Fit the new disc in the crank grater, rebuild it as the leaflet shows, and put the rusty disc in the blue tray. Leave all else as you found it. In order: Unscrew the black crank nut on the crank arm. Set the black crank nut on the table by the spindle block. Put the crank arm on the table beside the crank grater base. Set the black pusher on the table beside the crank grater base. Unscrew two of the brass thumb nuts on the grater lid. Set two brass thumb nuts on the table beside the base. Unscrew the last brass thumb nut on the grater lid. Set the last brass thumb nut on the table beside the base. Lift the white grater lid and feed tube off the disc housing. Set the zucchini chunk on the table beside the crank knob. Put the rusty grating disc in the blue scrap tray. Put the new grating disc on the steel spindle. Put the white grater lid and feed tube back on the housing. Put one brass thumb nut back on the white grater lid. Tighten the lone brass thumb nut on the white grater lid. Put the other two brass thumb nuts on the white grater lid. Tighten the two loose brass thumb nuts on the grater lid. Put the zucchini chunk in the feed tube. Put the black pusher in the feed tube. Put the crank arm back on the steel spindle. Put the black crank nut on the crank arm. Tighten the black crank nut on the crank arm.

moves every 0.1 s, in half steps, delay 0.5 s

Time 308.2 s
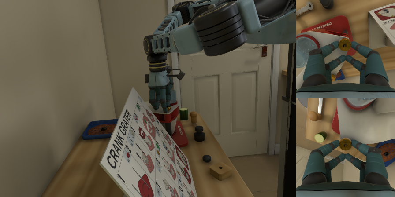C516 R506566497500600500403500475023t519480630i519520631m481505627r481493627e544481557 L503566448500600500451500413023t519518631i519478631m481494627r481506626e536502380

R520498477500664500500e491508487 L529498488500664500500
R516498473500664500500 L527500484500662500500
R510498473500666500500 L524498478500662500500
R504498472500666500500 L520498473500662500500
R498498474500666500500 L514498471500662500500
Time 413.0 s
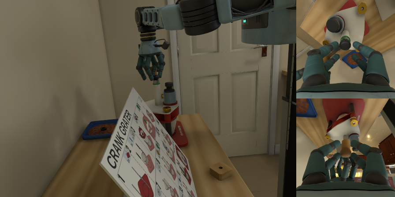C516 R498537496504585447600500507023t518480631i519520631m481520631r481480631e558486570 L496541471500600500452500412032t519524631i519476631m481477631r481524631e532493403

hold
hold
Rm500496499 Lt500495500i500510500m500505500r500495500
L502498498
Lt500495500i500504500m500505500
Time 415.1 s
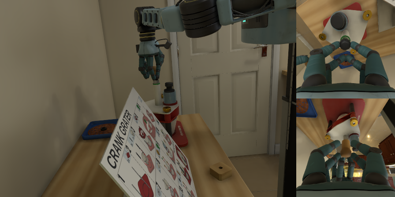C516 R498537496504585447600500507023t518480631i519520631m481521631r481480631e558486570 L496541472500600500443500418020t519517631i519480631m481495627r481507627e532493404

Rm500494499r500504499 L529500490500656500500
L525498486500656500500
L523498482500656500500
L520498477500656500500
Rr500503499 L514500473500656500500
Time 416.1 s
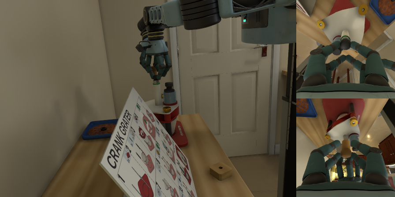C516 R498537496504585447600500507023t518480631i519520631m481521631r481480631e558486570 L504541472500600500459500591020t519518631i519481631m481495627r481507627e531489399

L484500477500656500500
L479500483500656500500
Rm500493498 L479500486500656500500
L478500492500640500500
R500500498500500500500 L504500502500472500500
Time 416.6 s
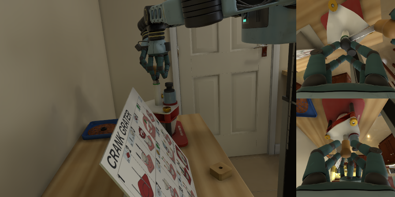C516 R499537496504585447600500507023t518480631i519520631m481520632r481480631e558486570 L504541467500600500559500581020t520518631i519481631m481495627r481507627e531488395

Rr500504500 L512500505500426500500
hold
hold
Rm500494498
Rm500495498r500506498
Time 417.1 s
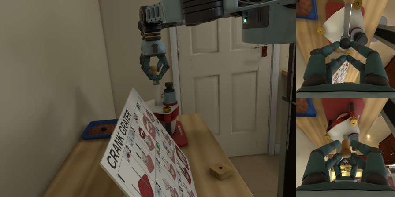C516 R499537496504585447600500508023t518480631i519520631m481520631r481480631e558486570 L500541465500600500600500506020t520518631i519481631m481495627r481507627e531487395

L500498496500506500500
Rr500507498 L494500496500534500500
Rm500496499 L492500495500556500500
Rm500497499r500508498 L492500495500550500500
hold
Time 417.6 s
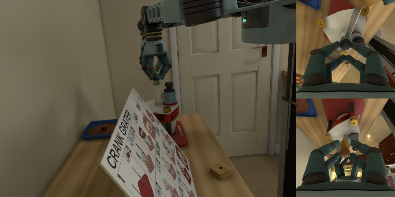C516 R498537496504585447600500507023t518480631i519520631m481518631r481478632e558486570 L502541465500600500591500541020t518518631i519481631m481495627r481507627e531487394

Rr500508498 L498500498500512500500
hold
hold
Rt500497500i500503500m500498499r500504498 Lt500488496i501519493m500506497r500493497
Rt500489500i500511500m500507499r500494499 Lt500494498i500509497m500503498r500497498
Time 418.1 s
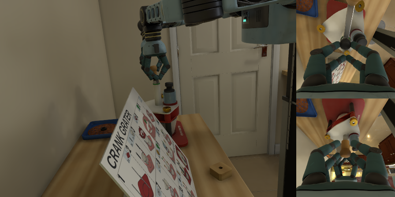C516 R499537496504585447600500507023t518480631i519520631m481520631r481479631e558486570 L501541465501600500598499518020t519518631i519481631m481495627r481507627e531487394

Rm500508499r500492499 Lt500501500i500499500m500499500r500501500
Rm500508499r500490499 Lt500502500i500497500m500497500r500503500
Ri500503500m500505500r500493500 Lt500504500i500495500m500496500r500504500
Rm500503501r500496501 Lt500508500i500492500m500486502r500512502
Lt499508500i500495500m500485503r500514503
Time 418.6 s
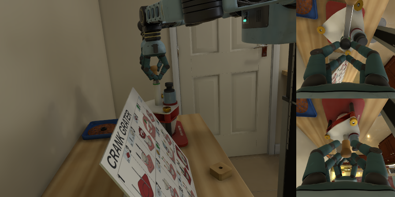C516 R499537496504585447600500507031t518476631i519523631m481523631r481480630e558486570 L501541465501600500599499515021t519518631i519481631m481495627r481507627e531487395

Rr500499501 Lt499503500i500498500m500487503r500512503
Lm500491502r500508502
hold
hold
R502486506 L502480498
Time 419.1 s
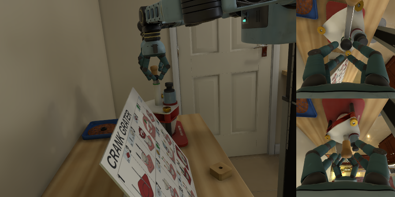C516 R498537496504585447600500507045t518469631i519530631m481531631r481470631e558486570 L501542465501600500599499515036t519527631i519474631m481483629r481517629e531487395

R501472514 L502462496r500501500
R502458522 L506444494m500499500
R508450531 L513438489
R527448538 L534438470
R551448548 L560442448
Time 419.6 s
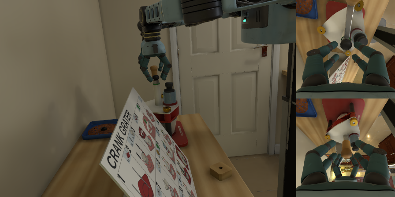C516 R498537496504585447600500508045t518469631i519530631m481531631r481469631e558486570 L501541465501600500599499515037t518527631i519474631m481475631r481525631e531487395

R569456547 L583454426
R575464543 L598464413500500500500
R566476533 L600478411
R550486524 L592486416
R531494512 L573494433
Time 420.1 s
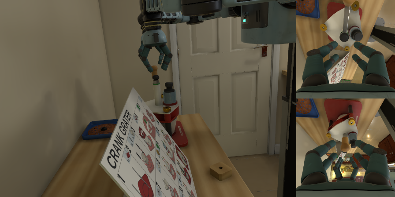C516 R501528503504585447600500507045t518469631i519530631m481531631r481469631e563483574 L504530462500600500599500515037t518527631i519474631m481474631r481526631e531482390

L554498452
L532500470
hold
hold
hold
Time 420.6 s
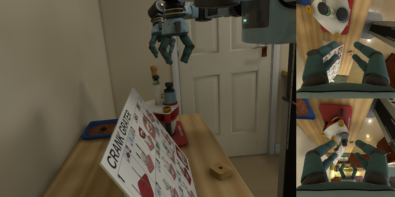C516 R513523509504585447600500507045t518469631i519530631m481531631r481469631e575482579 L522525446499600500599501515037t518527631i519474631m481474631r481526631e535481371

hold
hold
hold
hold
hold
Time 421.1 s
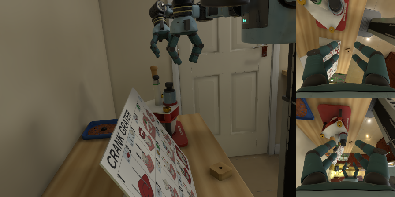C516 R513523510504585447600500507045t518469631i519530631m481531631r481469631e576482579 L526525443500600500599500515037t518527631i519474631m481474631r481526631e537481368

hold
hold
hold
hold
hold
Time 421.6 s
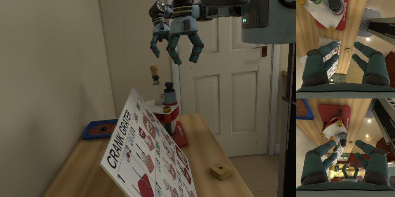C516 R513523510504585447600500507045t518469631i519530631m481531631r481469631e576481579 L526525443500600500599500515037t518527631i519474631m481474631r481526631e537481368

hold
hold
hold
hold
hold
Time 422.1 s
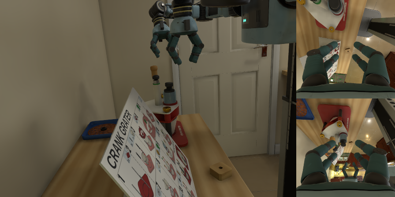C516 R513523510504585447600500507045t518469631i519530631m481531631r481469631e576482579 L526525443500600500599500515037t518527631i519474631m481474631r481526631e537481368

done
